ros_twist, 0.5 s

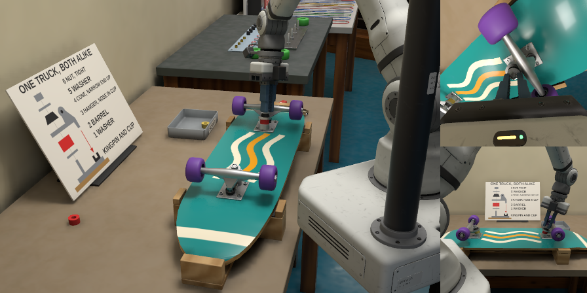R 556 53 955, -20 17 -97, 33 -92 -23, 13. Base. Camera -651 718 1489, 83 -36 -43, -41 -91 -3

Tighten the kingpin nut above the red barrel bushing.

twist: {linear: {x: 0.001, y: 0.006, z: 0.001}, angular: {x: -0.24, y: 0.20, z: -1.24}}
gripper: {position: 0.009}
cmd_vel: {linear: {x: 0.000, y: 0.000}, angular: {z: 0.000}}
